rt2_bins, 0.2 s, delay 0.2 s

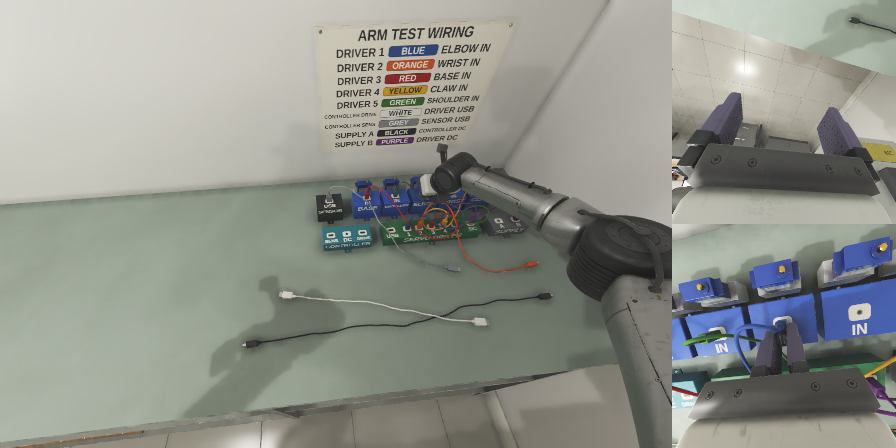R 742 -382 905, 48 -3 -88, -7 -100 0, 11. L 312 365 1218, 0 0 -100, 0 -100 0, 94. Base. Head -10 52. Camera 235 -13 1471, 61 -11 -79, -17 -98 0

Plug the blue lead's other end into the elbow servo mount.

0 128 129 128 129 127 128 196 128 128 128 128 128 128 0 128 128 128 128 128
